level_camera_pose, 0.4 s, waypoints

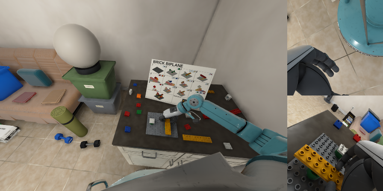R 149 558 292, -2 100 -5, -99 -1 10, 16, tips 17 25 107, 17 67 108, 6 45 63. L -245 943 -251, 11 72 -68, 21 -69 -70, 52, tips 15 -13 124, 21 -80 125, 4 -80 125. Base. Head -14 47. Camera 1500, 0 73 68, 100 0 0
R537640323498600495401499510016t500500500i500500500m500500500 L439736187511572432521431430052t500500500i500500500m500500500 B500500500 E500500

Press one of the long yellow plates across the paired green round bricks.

R537642323498600494400499510002t500510496i502489495 L439736187511573432521432430052t499500500 B499500500
